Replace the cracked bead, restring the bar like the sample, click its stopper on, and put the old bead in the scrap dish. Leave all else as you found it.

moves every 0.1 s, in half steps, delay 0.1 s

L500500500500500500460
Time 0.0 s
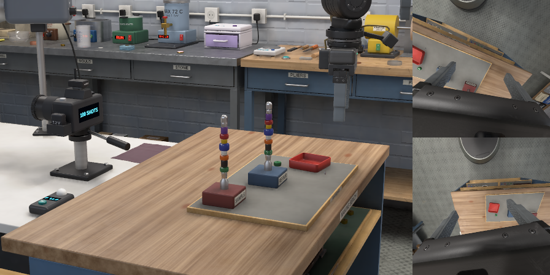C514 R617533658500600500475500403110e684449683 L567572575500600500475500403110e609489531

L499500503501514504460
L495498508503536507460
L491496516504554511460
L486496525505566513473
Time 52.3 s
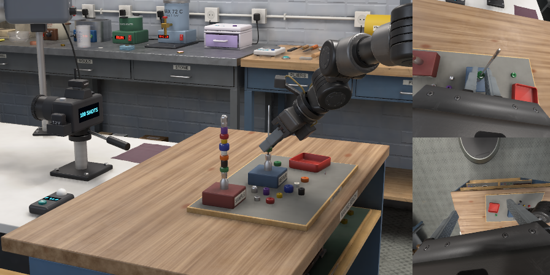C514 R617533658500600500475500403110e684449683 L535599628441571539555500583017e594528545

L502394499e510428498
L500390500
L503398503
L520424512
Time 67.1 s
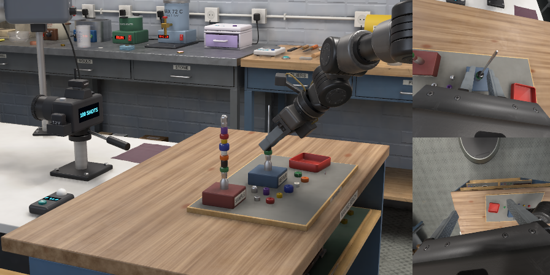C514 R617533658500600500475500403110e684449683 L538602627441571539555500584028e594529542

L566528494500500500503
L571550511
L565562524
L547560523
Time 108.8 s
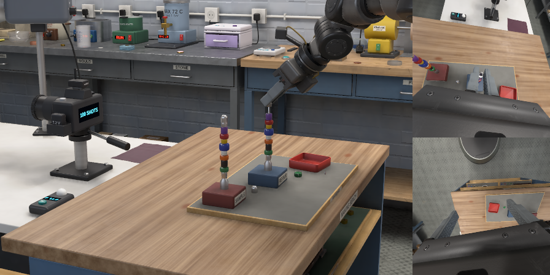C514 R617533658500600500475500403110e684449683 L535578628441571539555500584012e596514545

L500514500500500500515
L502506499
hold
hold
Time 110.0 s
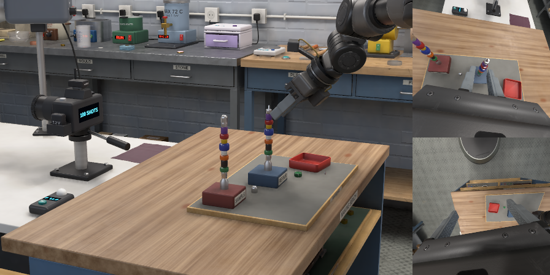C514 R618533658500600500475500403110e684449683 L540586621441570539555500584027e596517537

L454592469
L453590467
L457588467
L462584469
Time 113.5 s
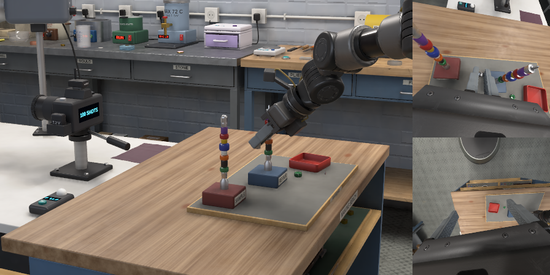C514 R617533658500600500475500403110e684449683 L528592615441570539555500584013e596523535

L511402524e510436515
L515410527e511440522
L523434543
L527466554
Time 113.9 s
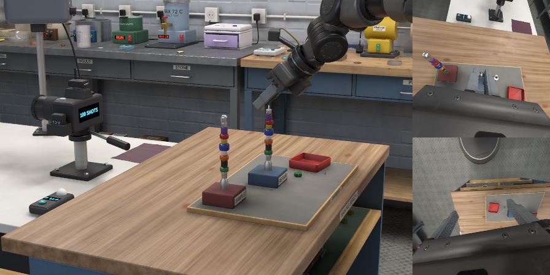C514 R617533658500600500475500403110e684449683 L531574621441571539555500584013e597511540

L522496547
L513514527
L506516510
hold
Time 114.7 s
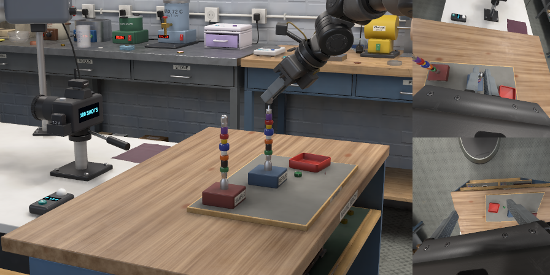C514 R617533658500600500475500403110e684449683 L535575628441571539555500584013e597511545

L500516500
L499514498
L502516499
L500516500
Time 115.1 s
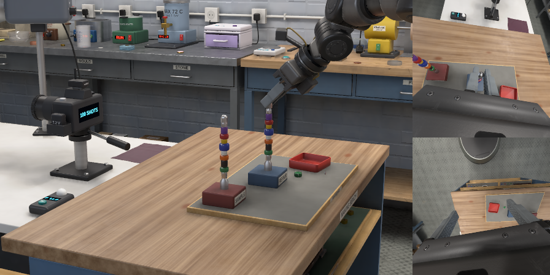C514 R617533658500600500475500403110e684449683 L535577628440570539555500584013e596513545

L502522499
L500526500
L500526500
hold
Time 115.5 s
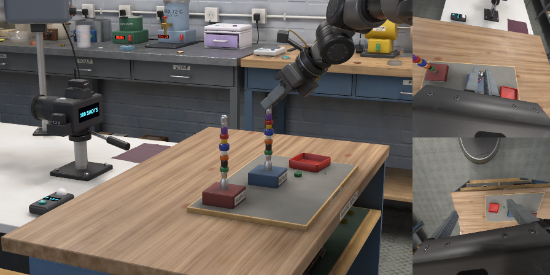C514 R618533658500600500475500403110e684449683 L535579628440570539555500584013e596514545

hold
hold
L500506500
L500500500
L500498500
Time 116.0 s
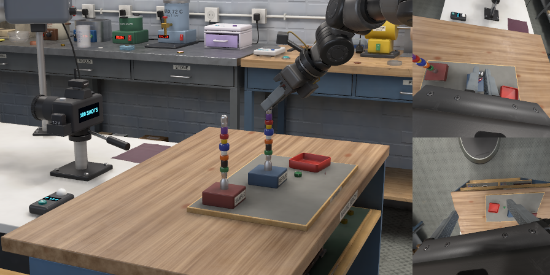C514 R617533658500600500475500403110e684449683 L535579628440570539555500584013e596514545

L500496500
hold
hold
L500494500500500500513
hold
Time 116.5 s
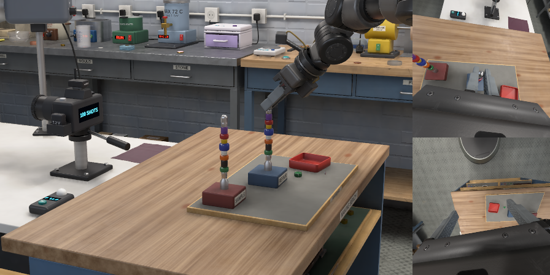C514 R617533658500600500475500403110e684449683 L535579628441571539555500583013e596514545

hold
L502498499
hold
hold
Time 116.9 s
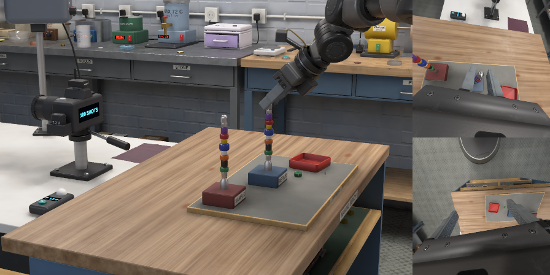C514 R617533658500600500475500403110e684449683 L535578628441571539555500584026e596514545

L510500494
L530498482
L541504480
L544520487
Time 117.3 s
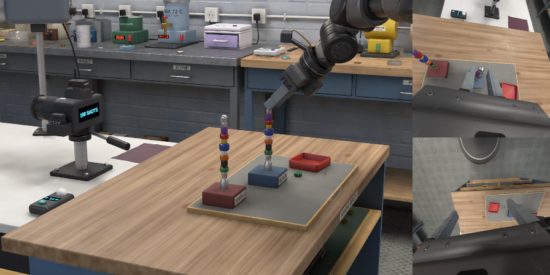C514 R617533658500600500475500403110e684449683 L540579626441571539555500584026e597513541

L541548506500500500505e495516504
L532574526
L528592540
L528596545
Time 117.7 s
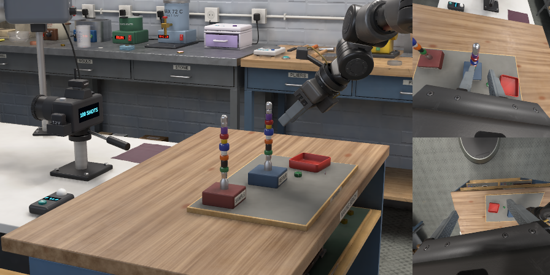C514 R617533658500600500475500403110e684449683 L547592630441571539555500584031e595520545

L528594540
L529592536
L524582529e495554538
L514560518
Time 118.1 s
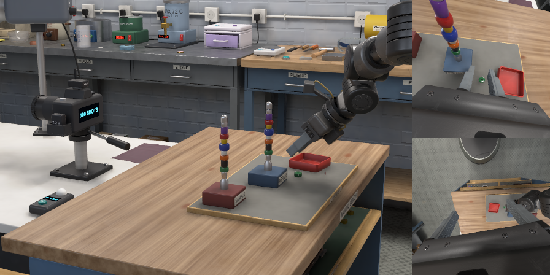C514 R617533658500600500475500403110e684449683 L553612637441571539555500584031e593533554

L505534509
L503516503
hold
hold
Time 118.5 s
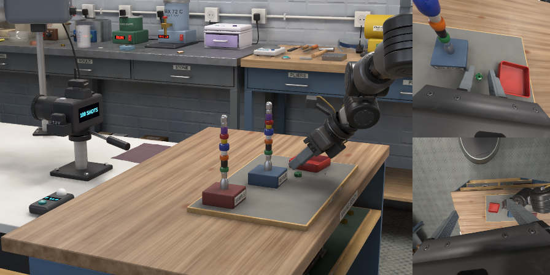C514 R617533658500600500475500403110e683449683 L553616639441571539555500584031e593536556

hold
L500514500
L500528500
L500528500
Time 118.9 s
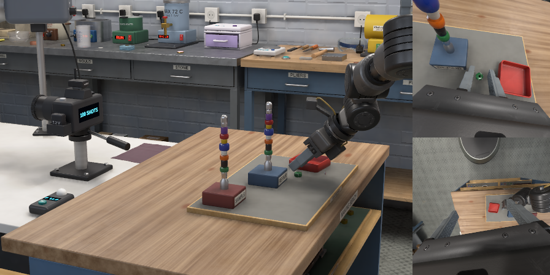C514 R617533658500600500475500403110e683449683 L553619639441571539555500584031e593538556

L500514500
hold
hold
L500500500500500500478
hold
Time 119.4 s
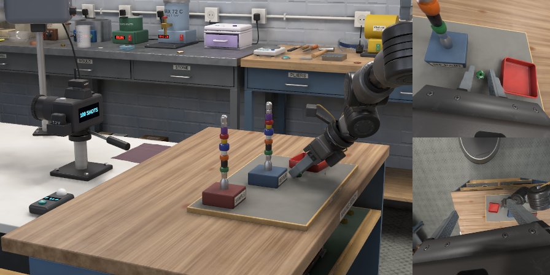C514 R617533658500600500475500403110e683449683 L554621639441571539555500584031e593540556

hold
hold
hold
hold
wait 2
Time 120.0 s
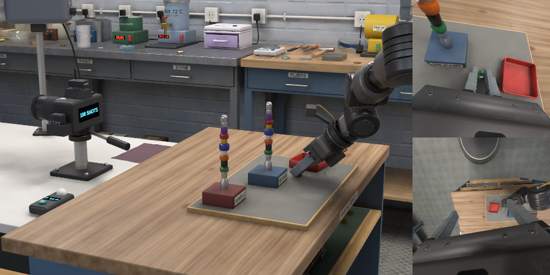C514 R617533658500600500475500403110e683449683 L553621639441571539555500584017e593540556

L500474500
L502452506
L513450527
L525462555
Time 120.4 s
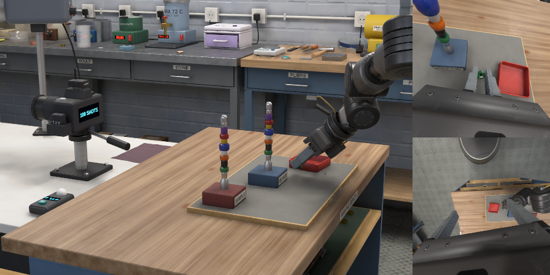C514 R617533657500600500475500403110e683449683 L554614641441571539555500583017e593535557

L535478579e511484579
L538494588
L531510569
L520518540
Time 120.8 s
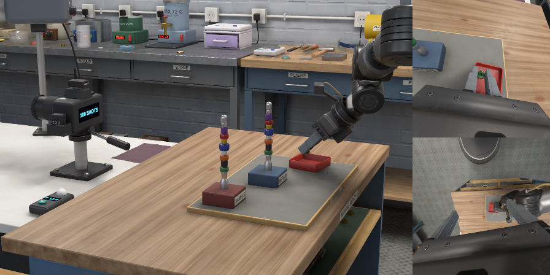C514 R617533658500600500475500403110e684449683 L561612657441571539555500584017e596535573

L508514514
hold
hold
hold
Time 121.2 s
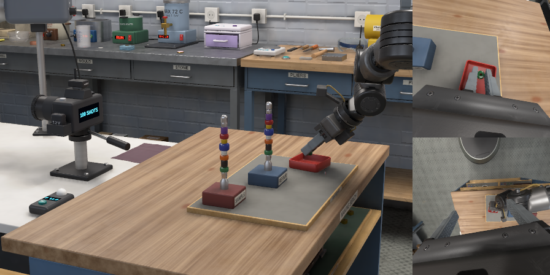C514 R617533657500600500475500403110e684449683 L562614658441571539555500584017e596536575

L501512502
L500524500
L499528498
L500522500
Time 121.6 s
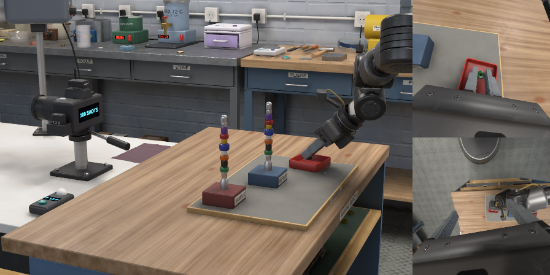C514 R617533658500600500475500403110e684449683 L562618659441571539555500584017e596539576

L500516500
L500510500500500500514
hold
hold
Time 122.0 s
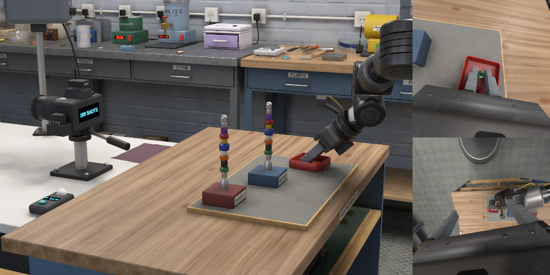C514 R617533658500600500475500403110e684449683 L562620659441571539555500584030e596541576

L502500499
hold
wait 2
L500476500
L500450496
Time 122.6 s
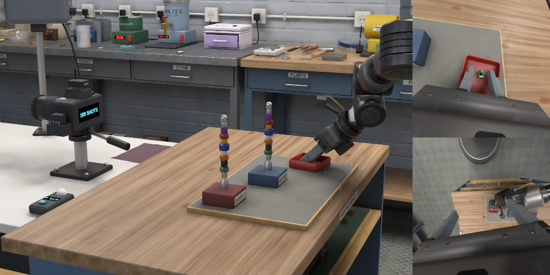C514 R617533658500600500475500403110e684449683 L562620659441571539555500584031e596540576

L505428479
L513422456
L516430431e491442437
L520446413e493448421
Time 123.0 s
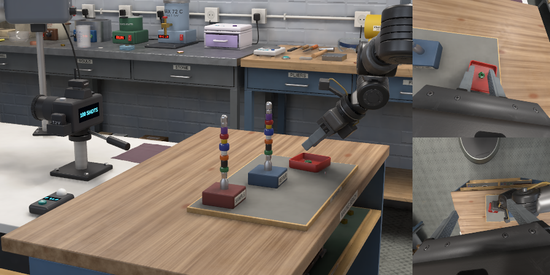C514 R617533658500600500475500403110e684449683 L564605653441571539555500583031e595529567

L522454406e497454413
L521458410e501460418
L519466426e504466432
L514476447
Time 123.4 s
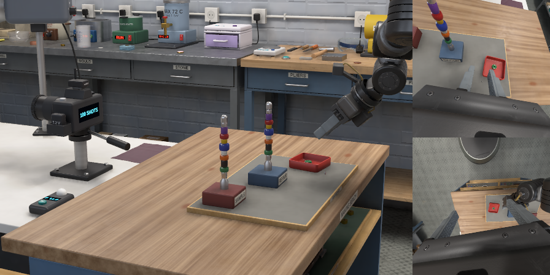C514 R617533658500600500475500403110e684449683 L568596634441570539555500583031e595520550

L509486467
L502492484
L502498493
hold
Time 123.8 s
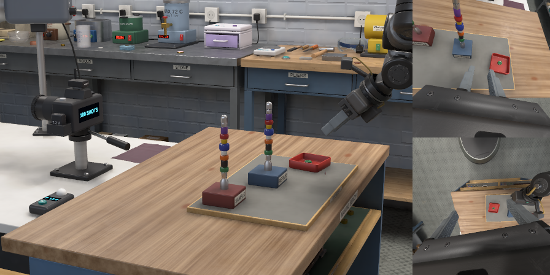C514 R617533658500600500475500403110e684449683 L570593628441571539555500584031e595518546

hold
hold
hold
hold
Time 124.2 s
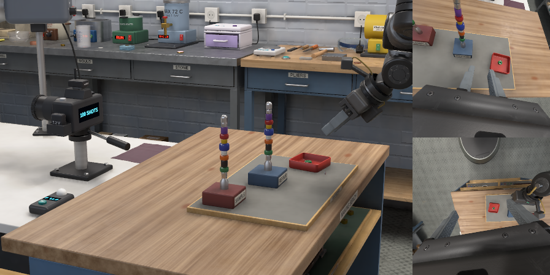C514 R617533658500600500475500403110e684449683 L570593628441571539555500584031e595518546

hold
hold
hold
hold
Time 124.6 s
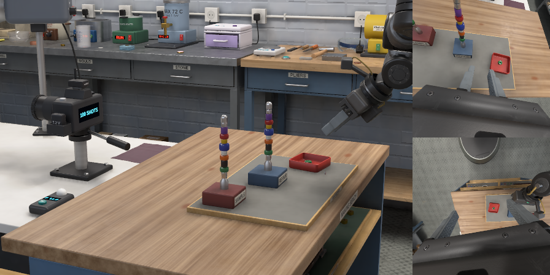C514 R617533658500600500475500403110e684449683 L570593628441571539555500584031e595518546

done
